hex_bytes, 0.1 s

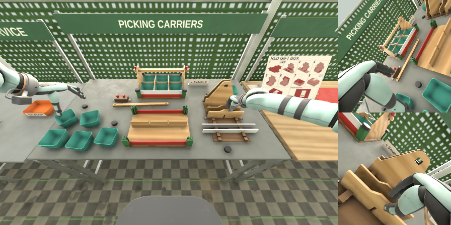R 342 485 459, 0 100 7, 0 -7 100, 15, tips 12 25 105, 17 53 106, 3 53 105. L -360 305 306, 0 100 -1, -34 -1 -94, 81, tips 13 10 103, 18 -89 104, 3 -90 105. Base. Head 0 42. Camera 578, 0 75 66, 100 0 0

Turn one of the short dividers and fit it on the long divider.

7FD7FD844800800800CE7800800800800800800800800800800800800800800800000800800800800800800800800800800800800800800
